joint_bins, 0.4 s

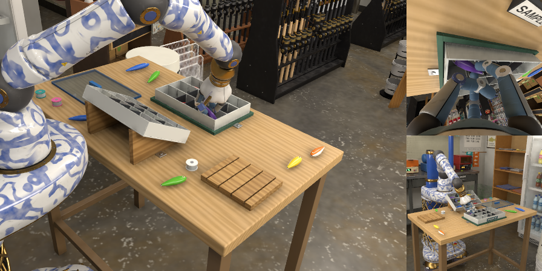R joints 43 52 35 87 -3 42 -95, 612 -89 46, 22 37 -90, 18 89 41, 21, tips 0 29 102, 10 4 146, -14 8 147. Torso joints 503. Base. Camera -226 -801 647, 64 56 -53, 68 -73 6

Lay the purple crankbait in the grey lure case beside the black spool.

128 129 128 128 128 127 128 12 128 128 128 128 128 128 128 128 128 128 128 128 128
